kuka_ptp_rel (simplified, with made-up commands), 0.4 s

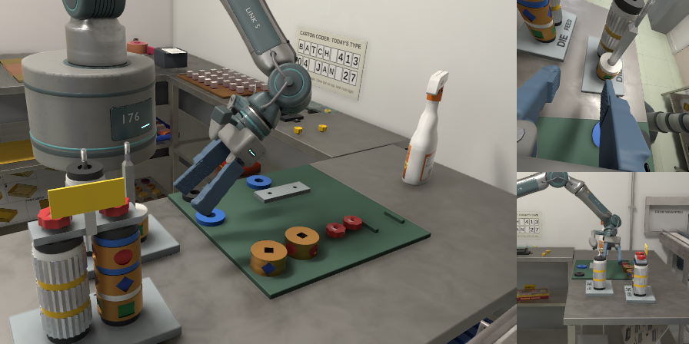R joints 11 64 71 -44 75 -48, 591 -282 112, -43 -60 -67, -85 52 7, 65. Torso joints 249. Camera 1083 -844 477, -48 78 -41, 83 55 7

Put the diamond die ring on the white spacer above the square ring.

PTP_REL {A1 -3.51, A2 8.99, A3 -17.21, A4 -2.29, A5 1.97, A6 -9.92}
